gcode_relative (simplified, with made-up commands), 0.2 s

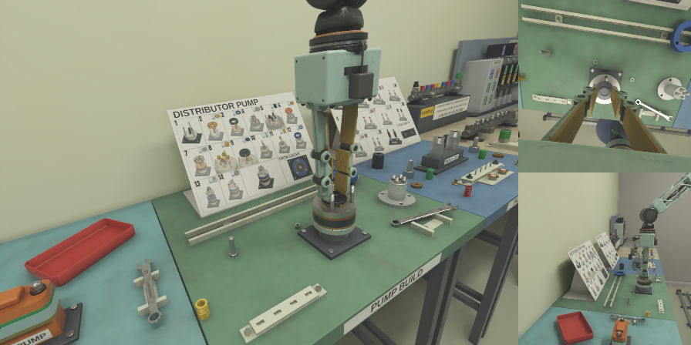R 634 -410 123, 0 0 -100, -78 -62 0, 34. Base. Camera 695 54 344, 17 -91 -37, -99 -15 -9

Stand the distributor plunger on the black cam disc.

G91 G1 X1.3 Y0.6 Z19.0 A0.0 B0.0 C0.0 S33.9
